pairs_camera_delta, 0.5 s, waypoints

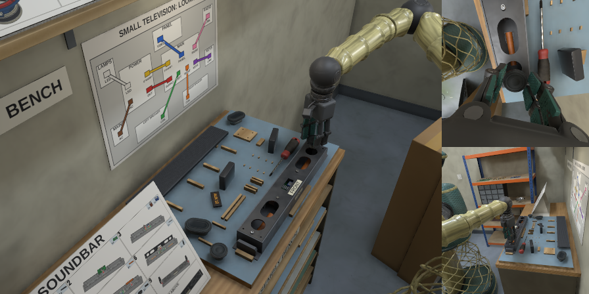R 297 -32 1282, 1 78 62, -53 -52 67, 45. Base. Camera 897, -1 -78 -62

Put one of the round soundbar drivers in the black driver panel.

position x=-4 y=+7 z=-7 rotation rx=-0.5 ry=-10.4 rz=-8.1 grip=-10 | base forward=+0 left=+0 turn_left=+0.0
